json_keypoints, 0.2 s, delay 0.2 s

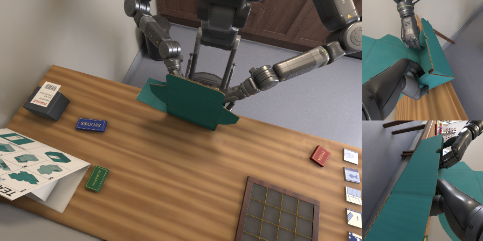R 446 -93 853, 68 -17 -71, 27 96 4, 0, tips 8 40 122, 17 53 124, 7 45 62, -10 43 56, -22 42 51. L 444 103 872, 42 -6 -91, -8 99 -10, 27, tips 16 -28 122, 21 -71 124, 4 -70 124, -13 -75 122, -28 -76 109. Base. Camera 852 39 1590, -40 -10 -91, -28 96 1
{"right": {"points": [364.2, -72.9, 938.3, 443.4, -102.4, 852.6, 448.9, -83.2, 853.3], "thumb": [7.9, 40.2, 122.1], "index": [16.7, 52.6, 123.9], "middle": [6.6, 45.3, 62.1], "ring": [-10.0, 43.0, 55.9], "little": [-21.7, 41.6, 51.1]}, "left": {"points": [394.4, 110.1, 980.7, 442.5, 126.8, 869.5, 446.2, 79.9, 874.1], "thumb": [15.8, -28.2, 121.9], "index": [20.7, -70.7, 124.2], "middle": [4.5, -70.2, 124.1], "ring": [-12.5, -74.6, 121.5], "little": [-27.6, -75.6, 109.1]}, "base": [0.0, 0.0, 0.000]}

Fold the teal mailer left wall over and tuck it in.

{"right": {"points": [363.6, -73.9, 922.4, 439.6, -103.9, 834.0, 445.0, -84.6, 834.3], "thumb": [19.4, 70.3, 107.2], "index": [22.9, 24.5, 107.0], "middle": [6.6, 44.8, 62.7], "ring": [-10.1, 43.3, 55.6], "little": [-21.1, 40.7, 51.7]}, "left": {"points": [380.9, 105.1, 955.8, 448.3, 116.1, 856.2, 448.7, 89.3, 857.1], "thumb": [18.2, -52.3, 114.1], "index": [20.6, -65.2, 122.7], "middle": [4.5, -61.9, 122.1], "ring": [-12.5, -71.3, 121.5], "little": [-27.9, -73.3, 108.8]}, "base": [0.1, -0.2, 0.000]}
